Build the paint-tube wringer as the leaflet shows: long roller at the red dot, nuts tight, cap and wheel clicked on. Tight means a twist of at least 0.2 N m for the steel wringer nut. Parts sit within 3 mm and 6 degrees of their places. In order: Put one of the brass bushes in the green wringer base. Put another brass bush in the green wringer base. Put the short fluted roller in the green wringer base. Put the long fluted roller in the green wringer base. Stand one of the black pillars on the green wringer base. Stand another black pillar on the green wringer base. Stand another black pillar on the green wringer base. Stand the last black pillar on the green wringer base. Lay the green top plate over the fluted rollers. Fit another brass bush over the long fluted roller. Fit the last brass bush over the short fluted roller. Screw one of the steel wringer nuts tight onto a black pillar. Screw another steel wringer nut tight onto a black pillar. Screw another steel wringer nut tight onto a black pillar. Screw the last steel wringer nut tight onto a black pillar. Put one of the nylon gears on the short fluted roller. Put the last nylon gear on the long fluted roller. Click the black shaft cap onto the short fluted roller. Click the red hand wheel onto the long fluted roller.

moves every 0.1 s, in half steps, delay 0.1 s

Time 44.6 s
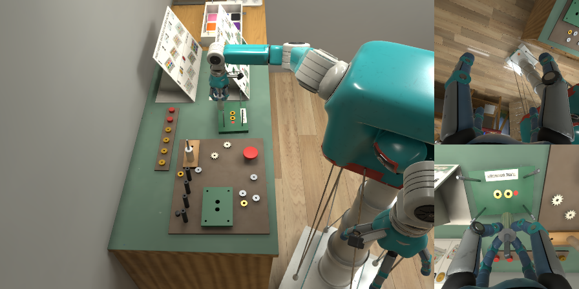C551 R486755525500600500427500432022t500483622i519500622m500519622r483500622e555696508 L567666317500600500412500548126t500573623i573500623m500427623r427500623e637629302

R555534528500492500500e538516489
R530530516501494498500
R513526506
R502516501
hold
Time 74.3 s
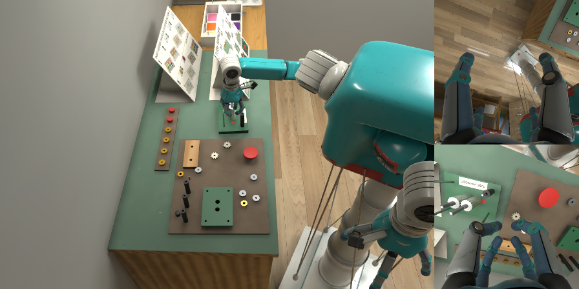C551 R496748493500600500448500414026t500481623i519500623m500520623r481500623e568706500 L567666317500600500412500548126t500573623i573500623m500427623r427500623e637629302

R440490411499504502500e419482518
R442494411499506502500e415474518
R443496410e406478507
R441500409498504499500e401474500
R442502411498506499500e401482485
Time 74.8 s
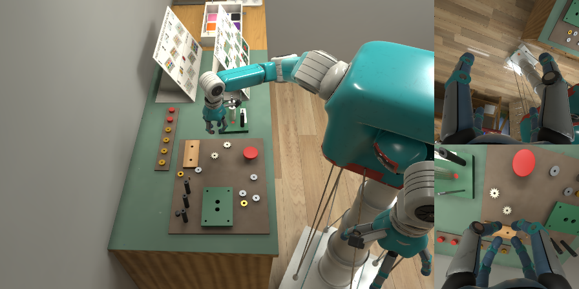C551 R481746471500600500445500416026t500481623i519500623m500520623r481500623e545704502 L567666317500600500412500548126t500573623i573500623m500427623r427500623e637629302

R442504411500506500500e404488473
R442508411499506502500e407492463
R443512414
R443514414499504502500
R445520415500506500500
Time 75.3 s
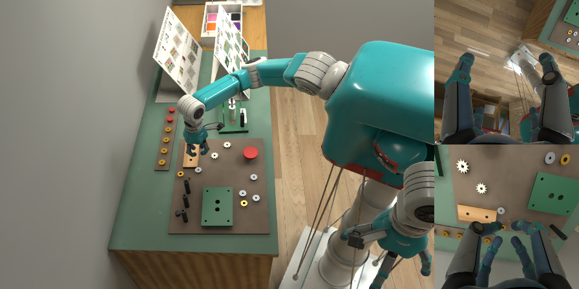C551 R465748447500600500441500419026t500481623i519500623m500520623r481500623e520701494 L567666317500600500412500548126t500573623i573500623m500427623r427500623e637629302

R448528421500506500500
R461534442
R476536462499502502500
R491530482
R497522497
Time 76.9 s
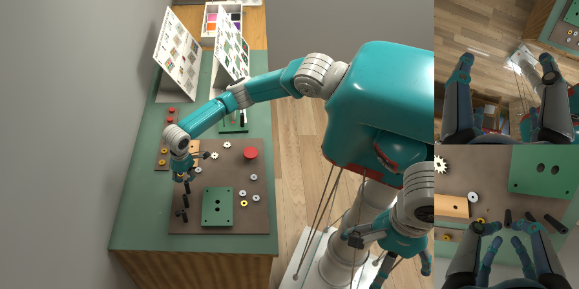C551 R453763428500600500437500422026t500481623i519500623m500520623r481500623e507708477 L567666317500600500412500548126t500573623i573500623m500427623r427500623e637629302

R502536501
R502526501
R500516500
R500508500
hold
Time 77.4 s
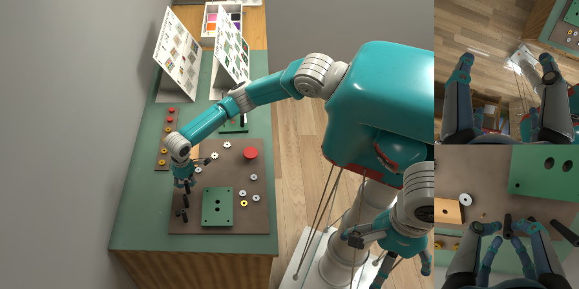C551 R453771428500600500437500422026t500481623i519500623m500520623r481500623e508711475 L567666317500600500412500548126t500573623i573500623m500427623r427500623e637629302

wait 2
Rt500505500i495500500m500496500r504500500
R501498503
Rt500505500i495500500m500496500r504500500
Rt500505500i495500500m500496500r504500500
Rt500505500i495500500m500496500r504500500
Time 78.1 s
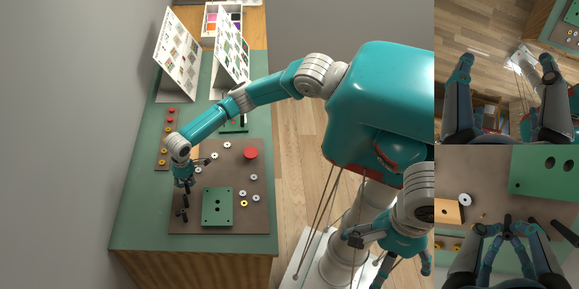C551 R453772428500600500437500422018t500485623i515500623m500516623r484500623e509711474 L567666317500600500412500548126t500573623i573500623m500427623r427500623e637629302

Ri495500500m500495500r505500500
Rt500503498i496500498m500497498r503500498
Rt500506497i491500495m500491496r508500496
Rt500509495i486500492m500487493r512500493
Rt500509495m500487493r513500493
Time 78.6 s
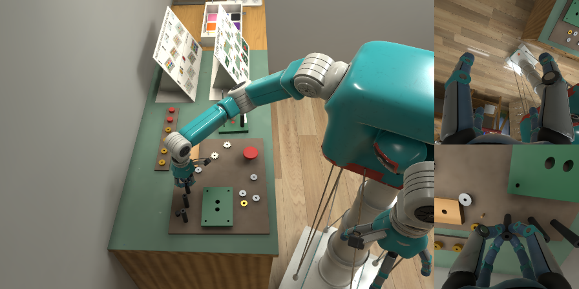C551 R453772428500600500437500422014t500488624i513500624m500515624r486500623e509711474 L567666317500600500412500548126t500573623i573500623m500427623r427500623e637629302

R500494500
R500486500
R500470500r512500494
R502454501
R505440513
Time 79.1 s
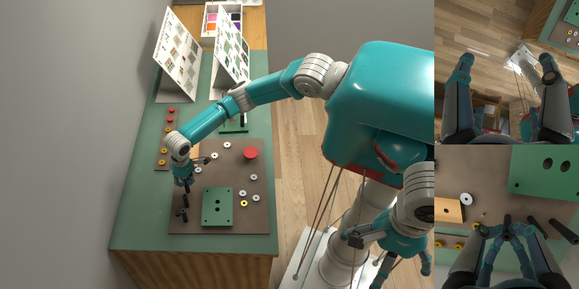C551 R453769428500600500437500422012t500488623i512500623m500514623r487500623e508710475 L567666317500600500412500548126t500573623i573500623m500427623r427500623e637629302

R514432533500504500500
R525434556500510500500
R532440574500510500500
R537448587500510500500e550478563
R540454594498512499500
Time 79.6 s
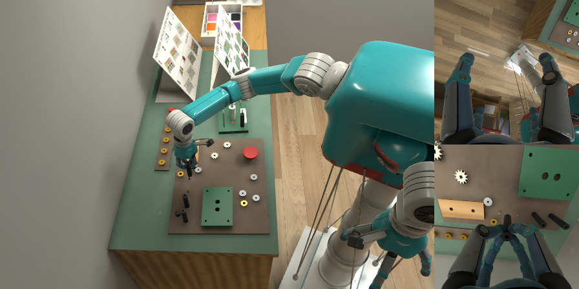C551 R457753439499600500433500425012t500488623i512500623m500514623r487500623e512703486 L567666317500600500412500548126t500573623i573500623m500427623r427500623e637629302

R540460594499512497500
R540462595501510498500
R541464598500510500500
R542468599500510500500
R542470601500510500500
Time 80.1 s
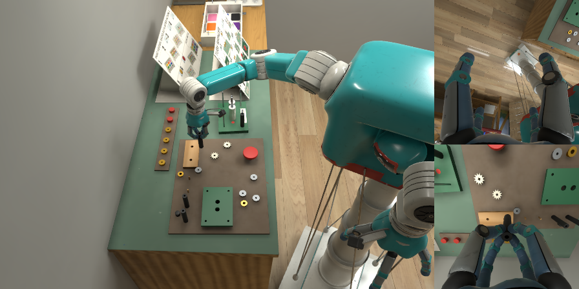C551 R468742464500600499426499433012t500488623i512500623m500514623r487500623e530697502 L567666317500600500412500548126t500573623i573500623m500427623r427500623e637629302

R542472601500510500500
R542476601501512498500
R543480602501512498500e568480520
R543488602500512500500
R542496599500512500500
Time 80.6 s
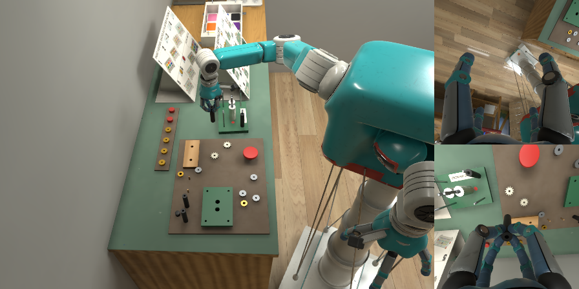C551 R479736491500600499420500440012t500488623i512500623m500514623r487500623e548689511 L567666317500600500412500548126t500573623i573500623m500427623r427500623e637629302

R534506584502510501500e543508498
R525518560503508499500e527528488
R514526533501506498500
R505524513
R501516503
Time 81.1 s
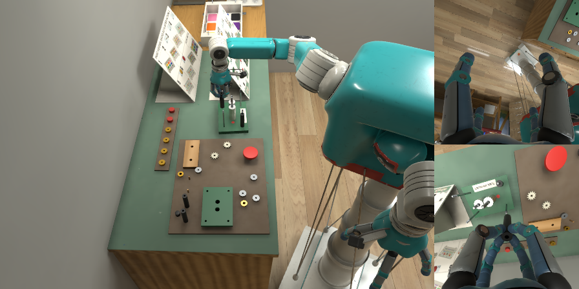C551 R487739510500600500415500448012t500488623i512500623m500514623r487500622e559691511 L567666317500600500412500548126t500573623i573500623m500427623r427500623e637629302

R500506500
hold
hold
hold
hold
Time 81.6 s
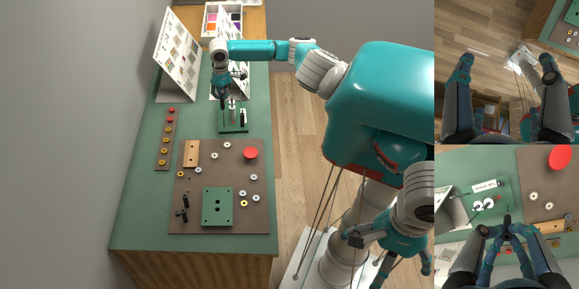C551 R487742511500600500415500448012t500488623i512500623m500514623r487500622e559692510 L567666317500600500412500548126t500573623i573500623m500427623r427500623e637629302

R500506500
R500512500
R502514501
R502514501
R500510500
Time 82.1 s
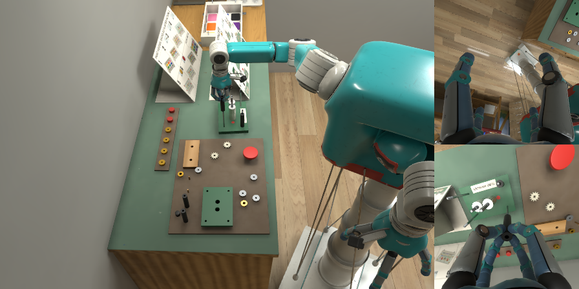C551 R487744511500600500415500448012t500488623i512500623m500514623r487500622e559693510 L567666317500600500412500548126t500573623i573500623m500427623r427500623e637629302

R500506500
R499502502
hold
hold
hold
R500508500
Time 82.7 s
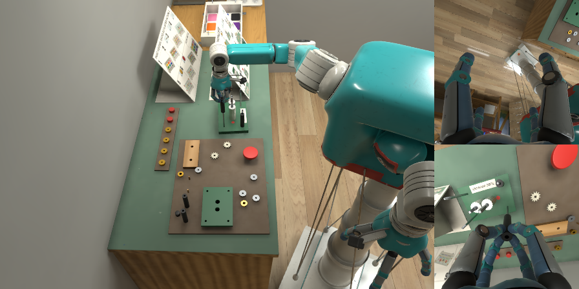C551 R487746511500600500415500448012t500488623i512500623m500514623r487500623e559694509 L567666317500600500412500548126t500573623i573500623m500427623r427500623e637629302

R500518500
R503534499
R501546498
R500560500
R500570500
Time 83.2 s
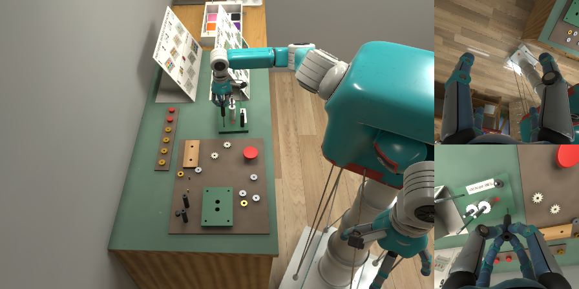C551 R487753510500600500415500448012t500488623i512500623m500514623r487500622e559697508 L567666317500600500412500548126t500573623i573500623m500427623r427500623e637629302

R500564500
R500550500
R498534499
R498522499
R500512500
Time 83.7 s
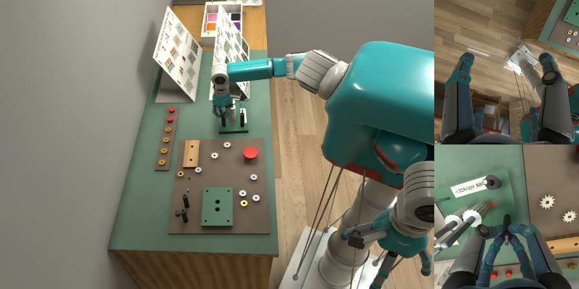C551 R487768510500600500415500448012t500488623i512500623m500514623r487500622e558703504 L567666317500600500412500548126t500573623i573500623m500427623r427500623e637629302

R500504500
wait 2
Rt500504497i493500496m500494497r506500497
Rt500500501i499500500m500499500r501500500
Rt500499500i501500500m500501500r498500500
Rt500497500i503500500m500503500r497500500
Rt500496500i504500500m500504500r496500500
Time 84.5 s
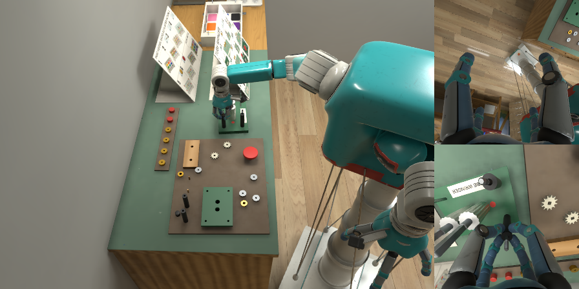C551 R487770510500600500415500448015t500487624i514500624m500515623r485500623e558704503 L567666317500600500412500548126t500573623i573500623m500427623r427500623e637629302

R500500500t500493500i507500500m500506500r494500500
Rt500495500i505500500m500504500r496500500
hold
hold
hold
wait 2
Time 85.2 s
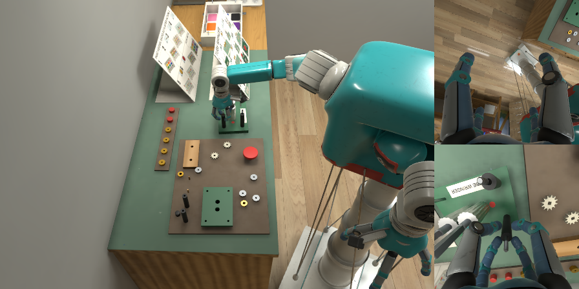C551 R487770510500600500415500448027t500480623i520500623m500520623r480500623e558704503 L567666317500600500412500548126t500573623i573500623m500427623r427500623e637629302

R500484500
R500468500
R500446500
R499432497e508480512
R494426484
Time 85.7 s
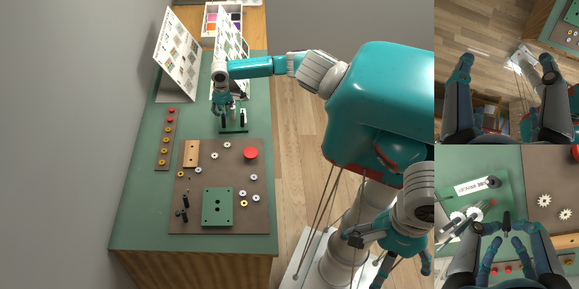C551 R487764510500600500415500448027t500480623i520500623m500520623r480500623e558701505 L567666317500600500412500548126t500573623i573500623m500427623r427500623e637629302

R486434463500498500500
R477448436500496500500
R470464413500494500500
R464474402500494500500
R464480397500494500500
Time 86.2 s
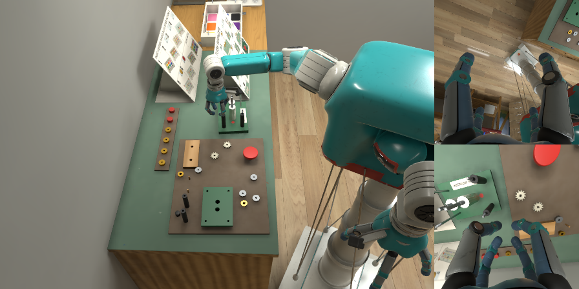C551 R481748494500600500416500445027t500480623i520500623m500520623r480500623e554699506 L567666317500600500412500548126t500573623i573500623m500427623r427500623e637629302

R464488397
R463490395497496501500e431514477
R462492396497494501500e427498482
R462496396500494500500e419482485
R463500395500496500500e415488474
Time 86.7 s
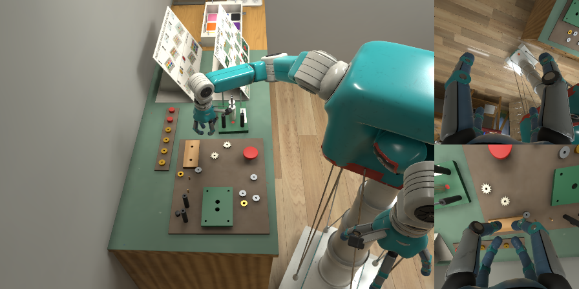C551 R471746467500600500419500441027t500480623i520500623m500520623r480500623e537702502 L567666317500600500412500548126t500573623i573500623m500427623r427500623e637629302

R463502395500496500500e413486469
R463504395499494502500e418496458
R464506397
R464512397498496499500
R463516399498494499500
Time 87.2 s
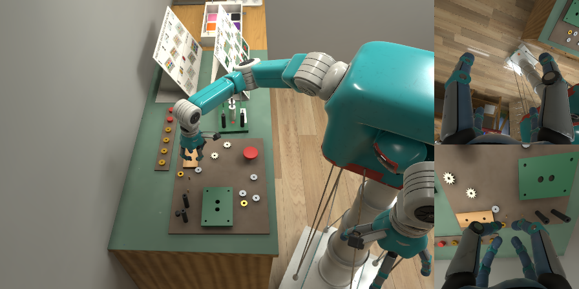C551 R461748438500600500421500438027t500480623i520500623m500520623r480500623e514700491 L567666317500600500412500548126t500573623i573500623m500427623r427500623e637629302

R464522402500494500500
R468528408499496502500
R476532429499496502500
R486536454
R494532480
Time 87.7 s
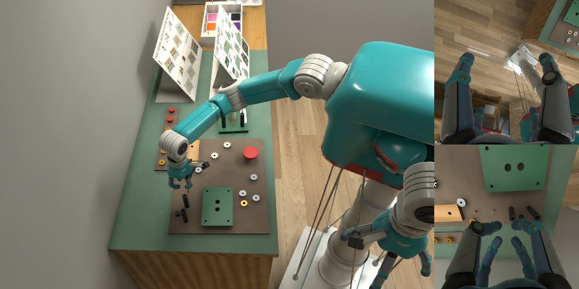C551 R453755415500600500424500435027t500480623i520500623m500520623r480500623e501705471 L567666317500600500412500548126t500573623i573500623m500427623r427500623e637629302

R498524495500498500500
hold
hold
R501498503
hold
hold
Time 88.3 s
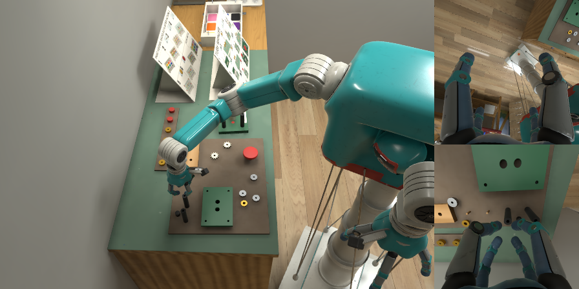C551 R452760413500600500425500434027t500480623i520500623m500520623r480500623e500707468 L567666317500600500412500548126t500573623i573500623m500427623r427500623e637629302

hold
R503510499
R503522499
R500534500
R500542500
